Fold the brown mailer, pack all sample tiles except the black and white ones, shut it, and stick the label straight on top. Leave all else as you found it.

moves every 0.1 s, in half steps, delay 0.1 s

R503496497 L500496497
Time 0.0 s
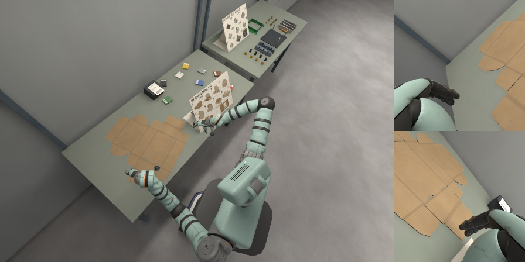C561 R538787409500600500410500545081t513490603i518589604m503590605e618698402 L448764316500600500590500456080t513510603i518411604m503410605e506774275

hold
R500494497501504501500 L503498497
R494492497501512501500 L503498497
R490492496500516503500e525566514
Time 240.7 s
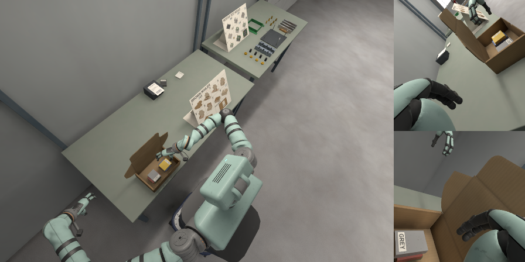C561 R483777350482597482403480489060t512505604i517578605m504577605e575727404 L399766282502599513466513407068t513502605i518423606m503420605e442721208

R526484543506464508500e527424509 L574484536512536499500t501500500m501500500
R525484544505464506500e521430504 L573484537512536499500t500495501i500504500m500502500
R520484545505466506500e522456503 L571488538510536500500t500499500i500500499
R518484545505468509500 L566490542510536500500t500496500i500501500
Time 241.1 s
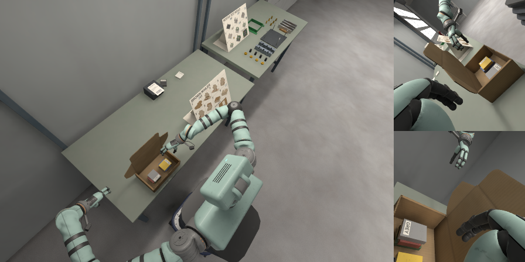C561 R488774360481596480411475463062t513503604i517577605m504577605e581713405 L415763290506598520442519421062t513498605i518425606m503422605e442723209

R518484542505466509500 L560490547510536500500t500492500i500504501m500503500
R518484542506464508500 L552494556510536500500t500502500i500500501m500501500
R518486542506464508500 L538500561510536500500t500503500i500498500
R514486540505464509500 L515502567510534500500t500504499m500499500
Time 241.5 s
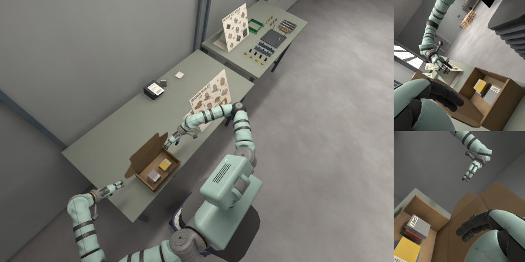C561 R492771370480596480425472440062t513502604i517577605m504577605e587720405 L427762302512596525422524442057t513495605i518426606m503424605e439728220

R511486540505464509500 L498504565510532500500e492534603
R507486541503464508500 L498504540506520501500
R504486540505466506500e472526497
R499486537506466508500e462534494
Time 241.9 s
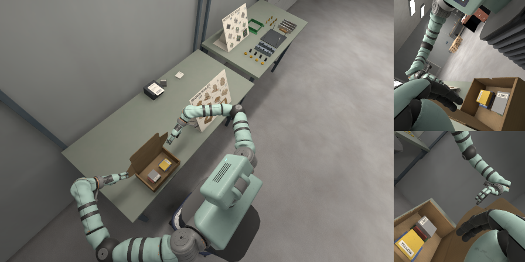C561 R493768380479595476447469421062t513502604i517577605m504577605e584725405 L427764313517595527413527459061t513498604i518424606m503424605e438732234

R493486536506466508500e450534491
R487486536508466507500e440530489 L500498497
R482488535508466507500e430524486
R480488533508466507500e424514484
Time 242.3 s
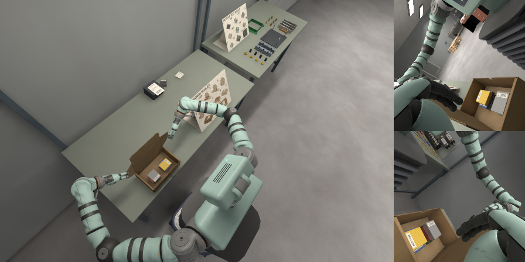C561 R492765388479595475472470409062t513502604i517577605m504577605e572732403 L427764313517595527413527459061t513498604i518423606m503424605e438732234

R481486528508468507500e424512478
R488490514505480503500e448508483
Re475502491
hold
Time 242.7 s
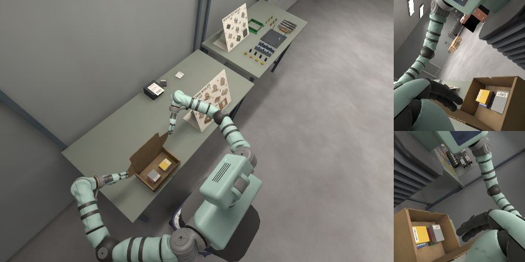C561 R488764393480594474491472405062t513502604i517577605m504577605e563734400 L427764313517595527413527459061t513498604i518423606m503424605e438732233

hold
hold
hold
R499496498
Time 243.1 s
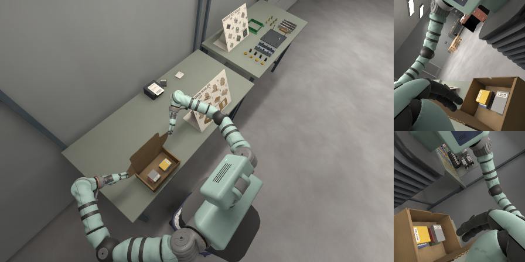C561 R488764393480595474491472404062t513502604i517577605m504577605e563734400 L427764313517595527413527459061t513498604i518423606m503424605e438732234

hold
R502496496
hold
hold
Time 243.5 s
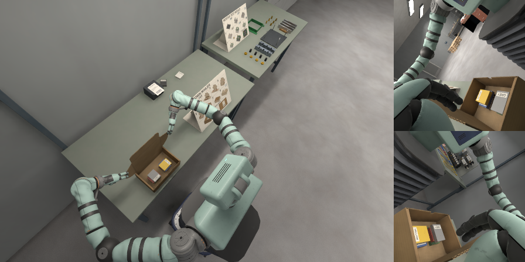C561 R488763393480595475491472404062t513502604i517577605m504577605e562733400 L427764313517595527413527459061t513498604i518423606m503424605e438732234

hold
R482506474e479520489 L522506528e504524528
R462514449e465532479 L541512555500502500500e508536545
R460514450 L539512556
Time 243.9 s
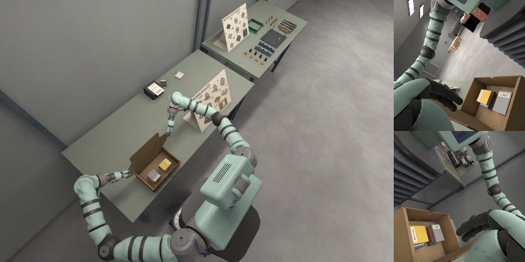C561 R483765388480595474491472404062t513502604i517577605m504577605e559737398 L431765319517595527413527459061t513498604i518423606m503424605e439736238

R469508461 L532508544
R484504477 L520504522
hold
hold
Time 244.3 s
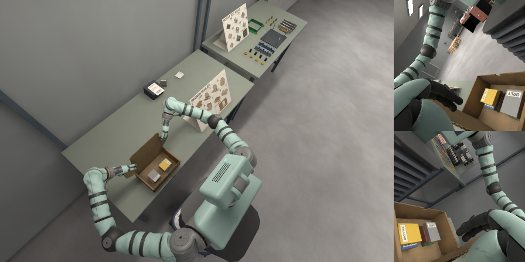C561 R479767382480595475491472404062t513502604i517577605m504577605e556739396 L435767325517595527413527459061t513498604i518423606m503424605e440738242

hold
hold
hold
R503496498500508500500t500506500i500495500m500495500 L503498498500492500500t500494500i500504500m500505500
R506496498500516500500 L503498498500484500500
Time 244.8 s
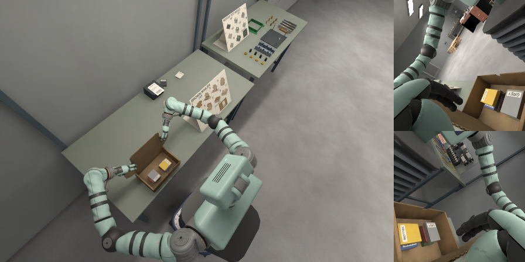C561 R479767382480595475490472404062t513502604i517576605m504577605e557739396 L435767325517595527413527458061t513498604i518424606m503424605e440738241

R510498497500520500500i500495500m500495500 L503498495502480499500t500494500i500504500m500505500
R512498496500522500500t500505500i500495500m500495500 L503498495500480500500t500494500i500504500m500505500
R512500496501528502500t500505500i500495500m500495500 L502498496501484502500t500495500i500504500m500505500
R511500494501534502500t500505500i500495500m500495500 L501500494501488502500t500495500i500504500m500505500
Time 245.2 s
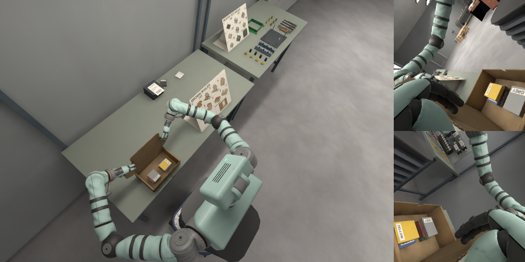C561 R480767382476595479474473407049t512509604i517570605m504570605e565742398 L436767324513595529420527446048t513490604i518429606m503430606e440740236

R511500491501534502500t501504500i500495500m500495500 L505500493501482502500t500496500i500504500m500505500
R511500489500532503500t501504500i500495500m500495500 L511500491501474502500t500496501i500505500m500506500
R513500487501532504500t501504500i500495500m499495500 L515498490502468503500i500505500
R513500484504532505500i500495500m499495500 L517498492504468505500t501496500i500505500m500506500
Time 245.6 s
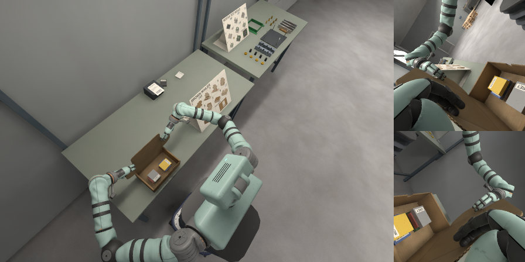C561 R482768381471595487451473417040t511512604i517564605m504566605e576746399 L437768323506595531430526434039t512486605i518434606m504434606e441741227

R512500483505530506500t502504500i500495500m500495500 L517500492505470506500t501495499i500506499m500506499
R511500481507526509500t503505500i500495500m500494500 L519500492507474509500t501495499i500506499m500507499
R509500480509522511500i500495500m500494499 L521500494510478513500t501495500i500505500m500507499
R509500480511520511500i500495500m500494499 L522500495510480513500i500504500m500507499
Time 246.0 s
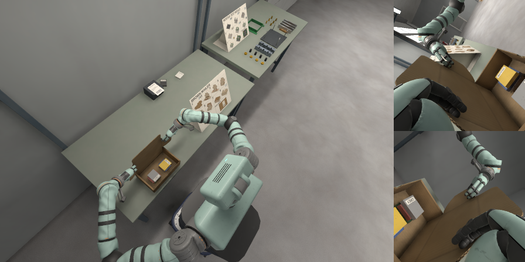C561 R484768377464593499436474428034t510513604i517558605m504562606e585747399 L440768322492593536444525421033t511485604i518441605m504438606e443742218

R508500478514518514500t502505500i500495500m500494499 L523500497510482515500t502495500i500504500m500506499
R507500477515514516500t502505500i500495500m500494500 L524502499511486520500t502494500i500504500m500506499
R506500475517510515500t502506500i500495500m500495500 L527502502512490521500t502493499i500504500m500506499
R503500475518508516500t502506500i500494500m500495500 L527500505513492520500t502493500i500504501m500505500
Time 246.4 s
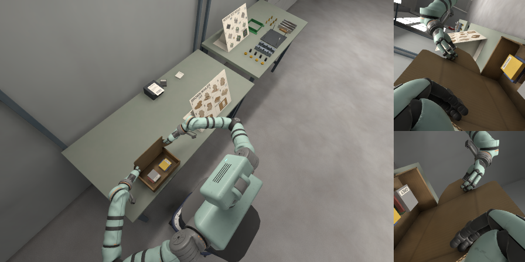C561 R485769373455588514430475433027t511514605i517552605m504556605e590751398 L444769322476588541450525417025t511483605i518446605m504444605e445744213

R500502474519506518500t502506500i500494500m500495500 L525500506513494523500t502499500i500504500m499505500
R496502475519504518500t502502500i500494500m500495500 L523502507513496523500i500505500m499505500
R493500478519504518500t502501500i500494500m500495500 L521502511513496523500i500506500m500505500
R491500479518504516500m500495500 L518502514512494521500i500506500m500505500
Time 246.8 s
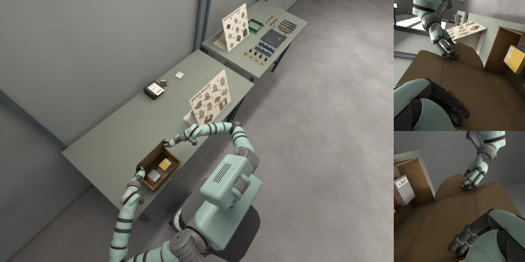C561 R484769369444578528431475432020t511515605i517545606m504550606e591759393 L449769324460578548450525417021t511484605i518451606m503450605e449752213

R493500485513504510500m500495500 L513500510507496515500i500506500m500505500
R494500489m500494500 L508498507m500505500
Rt502509499i500497499m500499499 L505498506t502492499i500503499m500500499
Rt502514498i500495498m500500498 L502500503500500500500t503487498i499504498m500500499
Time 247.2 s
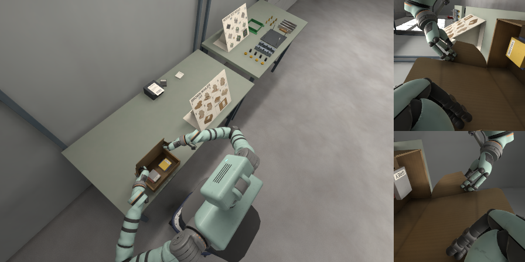C561 R483769366440572535431476432017t511513605i517540605m504544606e590763391 L450769326452572550449524417017t511486605i518457606m503456605e451756214

Rt503518497i499493497m500499498 Lt503482497i499506497m500501499
Ri499494497 Lt503484497m500502499
Rt502513497i500495497m500497499 Lt502486497i500505498m500504499
Ri500496498 Li500504499
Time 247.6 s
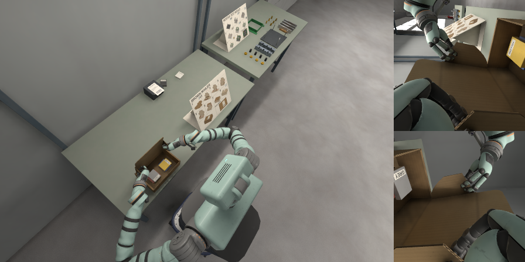C561 R482769366440572535431476432003t512523604i516534602m504543604e590763391 L450769326452572551449524417002t512475604i517463603m503457604e451756214

Rm500498500
Rt502511498i498497499m500498501 Lt502490497i499505498m500502499
Rt502512497m500498500 Lt500496501
Ri498496498m500497499 Lt500497501
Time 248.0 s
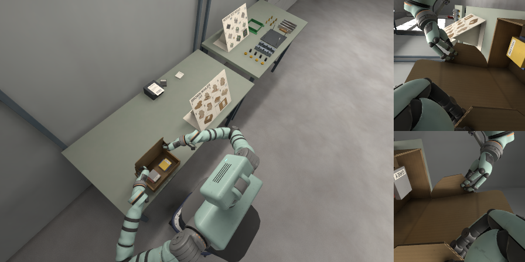C561 R482769366440572535431476432001t512524604i518534603m504540604e590763391 L450769326452572551449524417000t512474604i517463603m503459603e451756214

Rm500498499 Lt500496500m501501500
Ri500495497 L502498499i501502499
Lt501494499
Rt503512497m500499500 Lt501495500
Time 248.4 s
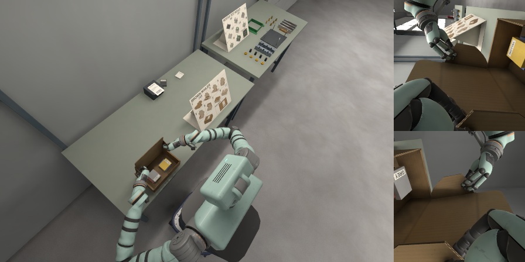C561 R482769366440572535431476432000t512524604i516535602m504539603e590763391 L451769326452572551449524417001t511476605i517465603m504460603e451756214

Li500501500
hold
hold
hold
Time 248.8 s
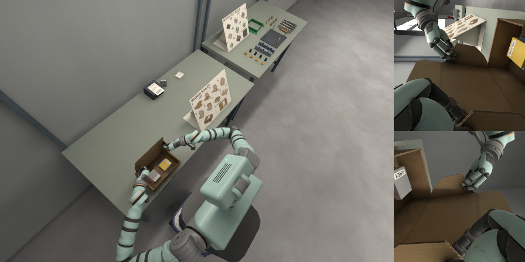C561 R482769366440572535431476432000t512524604i516535602m504539604e590763391 L451769326452572551449524417001t511476606i518465603m504461603e451756214

R507502487501500502500 L510504497501500502500t502489498i500499501m499497502
R513508477502502503500 L522512493502500503500t503484496i500502499m499499501
R519514475 L527518489501500504500t503480495i499505498m500501500
R523520474503500500500 L528522483t504481495i499507497
